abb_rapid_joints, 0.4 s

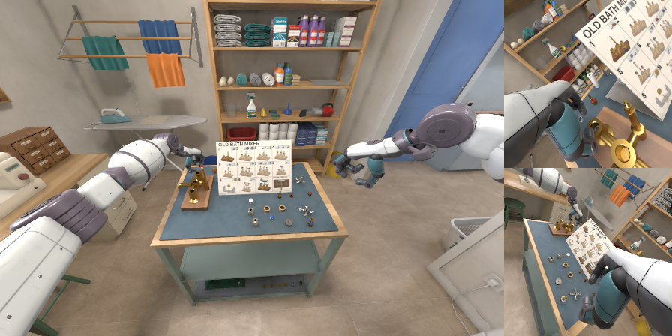R joints 99 96 -84 127 92 -58 2, 483 -416 344, 0 0 -100, 87 50 0, 14, tips 24 35 133, 26 83 135, 9 55 93. L joints 78 22 -65 47 76 -53 -18, 948 154 129, 0 0 -100, -82 57 0, 17, tips 25 -33 134, 25 -86 135, 8 -55 91. Torso joints 560. Base. Camera 126 -16 706, 79 -15 -59, -18 -98 0
T_ROB_R: MoveAbsJ [98.6,95.8,-83.7,127.1,92.5,-57.8,2.1], vmax, fine, tool0;
T_ROB_R: g_MoveTo 13.7;
T_ROB_R: Set_thumb [24.2,34.5,133.5];
T_ROB_R: Set_index [25.6,82.6,135.3];
T_ROB_R: Set_middle [8.9,54.6,92.8];
T_ROB_L: MoveAbsJ [78.2,22.4,-65.1,47.0,75.8,-53.2,-18.1], vmax, fine, tool0;
T_ROB_L: g_MoveTo 17.4;
T_ROB_L: Set_thumb [24.6,-32.8,133.6];
T_ROB_L: Set_index [25.1,-86.5,135.2];
T_ROB_L: Set_middle [8.5,-54.6,90.9];
Set_torso [560.3];
Set_base [0.0,0.0,0.0];

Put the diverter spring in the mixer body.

T_ROB_R: MoveAbsJ [98.6,95.8,-83.7,127.0,92.5,-57.8,2.0], vmax, fine, tool0;
T_ROB_R: g_MoveTo 14.0;
T_ROB_R: Set_thumb [24.4,34.4,132.7];
T_ROB_R: Set_index [25.5,82.8,135.4];
T_ROB_R: Set_middle [8.9,54.7,92.3];
T_ROB_L: MoveAbsJ [83.8,24.6,-66.1,51.5,76.9,-58.8,-13.9], vmax, fine, tool0;
T_ROB_L: g_MoveTo 16.5;
T_ROB_L: Set_thumb [24.7,-32.4,133.8];
T_ROB_L: Set_index [25.1,-84.3,135.3];
T_ROB_L: Set_middle [8.5,-54.7,92.5];
